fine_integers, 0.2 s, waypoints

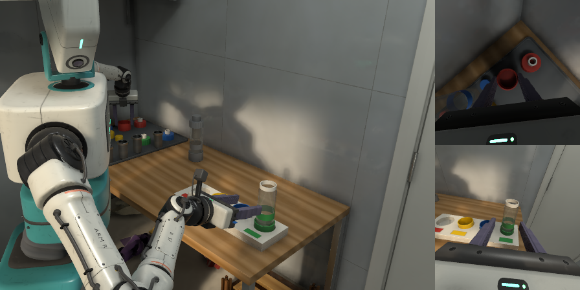R 488 -64 979, 79 53 -31, 56 -83 0, 68. L 180 886 892, 0 34 -94, 100 0 0, 58. Camera 187 -981 1547, 21 90 -38, 98 -22 4
48787,-6425,97925,-21941,-6718,-16006,6794,18026,88647,89186,-20280,-20296,-3572,5822

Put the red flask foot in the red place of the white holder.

48796,-6436,97955,-21940,-6717,-16007,6794,18892,87337,91386,-20563,-20048,-3622,4738
